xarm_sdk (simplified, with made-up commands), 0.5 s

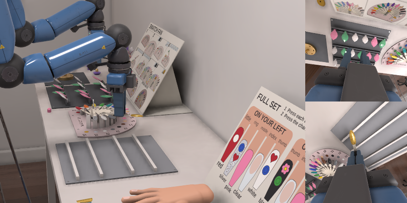R 448 -171 103, 1 -1 -100, -47 -88 0, 7. L 472 375 134, 0 0 -100, 0 -100 0, 31. Base. Camera 148 -1572 594, 26 92 -31, 96 -27 1
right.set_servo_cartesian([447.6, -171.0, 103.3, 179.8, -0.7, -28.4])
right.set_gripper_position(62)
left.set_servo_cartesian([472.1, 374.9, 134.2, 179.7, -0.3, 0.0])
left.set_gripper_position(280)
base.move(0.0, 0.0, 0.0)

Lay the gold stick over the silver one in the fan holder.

right.set_servo_cartesian([407.8, -64.1, 102.5, 179.9, 0.0, -81.2])
right.set_gripper_position(0)
left.set_servo_cartesian([472.1, 375.1, 134.2, 179.7, -0.3, 0.0])
base.move(0.0, 0.2, 0.0)
